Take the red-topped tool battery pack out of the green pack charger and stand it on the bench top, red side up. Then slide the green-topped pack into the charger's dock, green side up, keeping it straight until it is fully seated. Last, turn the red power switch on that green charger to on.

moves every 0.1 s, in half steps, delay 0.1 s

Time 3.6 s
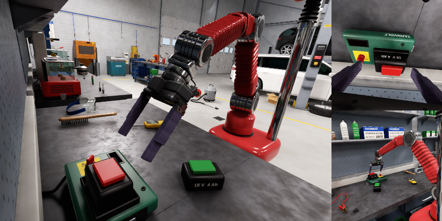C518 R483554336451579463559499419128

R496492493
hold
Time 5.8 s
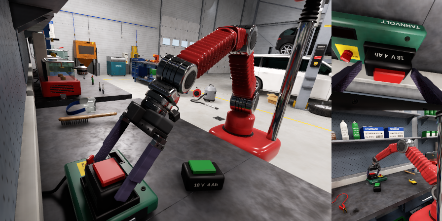C518 R472569325450578462561500421124

R496504498
R500500500
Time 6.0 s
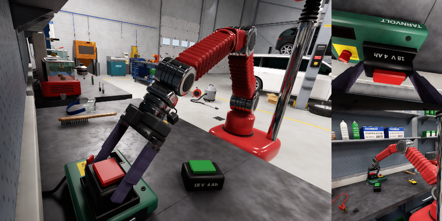C518 R471569324450578461561500421110

hold
hold
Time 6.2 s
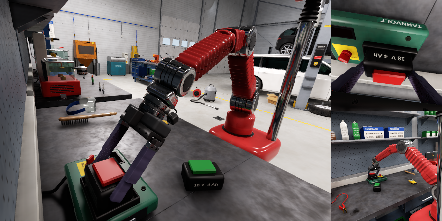C518 R471569324450578461561500421110

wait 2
R501486499
R501470501
R505444517500496500500
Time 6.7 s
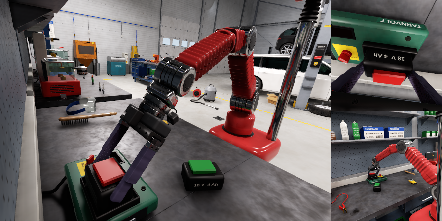C518 R471568324451578462561500421110

R508428539499494501500
R515440572499490501500
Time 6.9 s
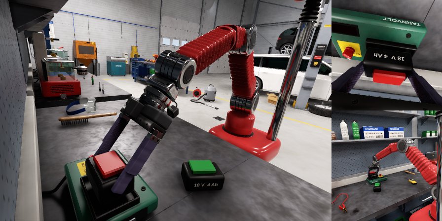C518 R472561328451578461563500422110

R522470598500488500500
R523492608500486500500
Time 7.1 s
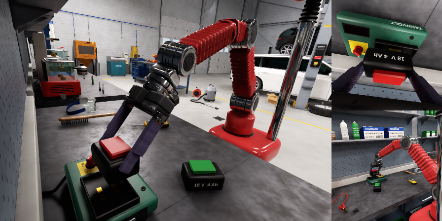C518 R474558337453578458566500425110

R523500605500486500500
R521502596500488500500
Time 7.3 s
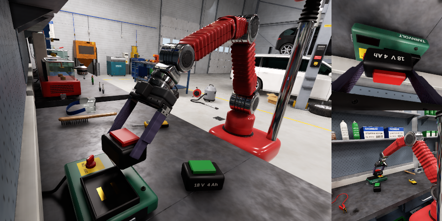C518 R476559348455578456570500429110

R520500589500488500500
R519500585500488500500
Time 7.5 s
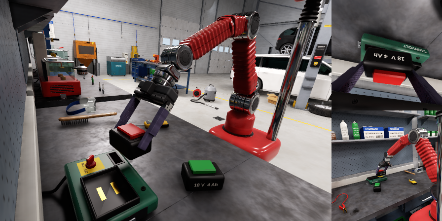C518 R478560358457578454573499432110

R518500583501490501500
R517508576501490501500
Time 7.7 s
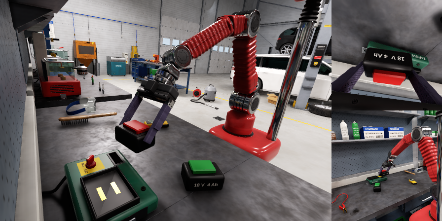C518 R480560366459578452576500435110

R516520569500490500500
R513542557500492500500
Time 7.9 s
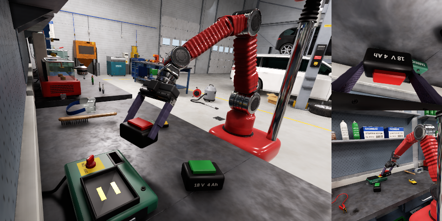C518 R482562374461578451578500437110

R509560543500494500500
R506572524
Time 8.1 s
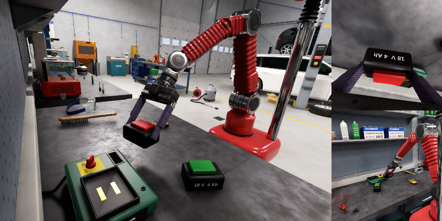C518 R483569378462578450579500439110

R502570511
R503554503
